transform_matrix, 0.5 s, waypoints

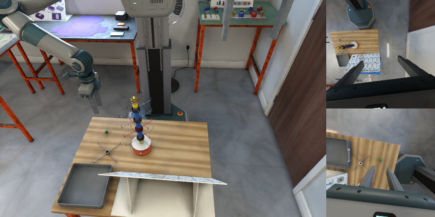R 501 -255 197, 0 0 -100, -100 6 0, 44. L 667 318 633, 0 0 -100, 0 100 0, 128. Base. Camera 1226 86 898, -71 -2 -70, 0 100 -3
right matrix: -0.063 -0.998 0.004 0.501 -0.998 0.063 0.004 -0.255 -0.004 -0.003 -1.000 0.197; gripper: 0.044
left matrix: -1.000 -0.001 -0.002 0.667 -0.001 1.000 -0.001 0.318 0.002 -0.001 -1.000 0.633; gripper: 0.128
base: 0.000 0.000 0.000

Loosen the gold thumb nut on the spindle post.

right matrix: -0.499 -0.867 0.001 0.509 -0.867 0.499 0.006 -0.239 -0.006 0.002 -1.000 0.353
left matrix: -1.000 -0.001 -0.001 0.667 -0.001 1.000 -0.001 0.318 0.001 -0.001 -1.000 0.634
